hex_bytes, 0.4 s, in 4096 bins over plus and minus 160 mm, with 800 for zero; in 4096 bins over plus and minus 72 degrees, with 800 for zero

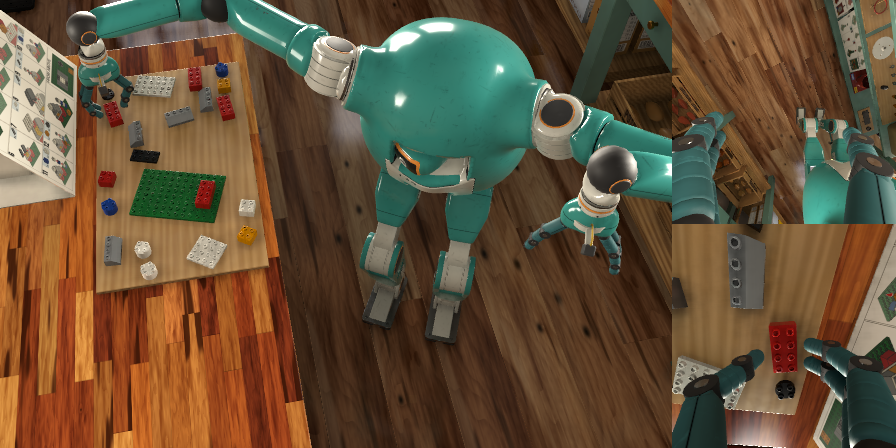R -557 1309 1231, -2 100 -1, -92 -3 -39, 43, tips 0 -31 146, 12 30 147, -12 30 147. L 401 1125 696, 0 100 -1, -96 0 29, 126, tips 0 75 145, 12 -74 147, -12 -74 147. Base. Camera 2158, -1 83 56, 100 1 0

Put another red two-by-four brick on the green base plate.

7FF7FC8A0800800800A83800800800800800800800800800800800800800800800000800800800800800800800800800800800800
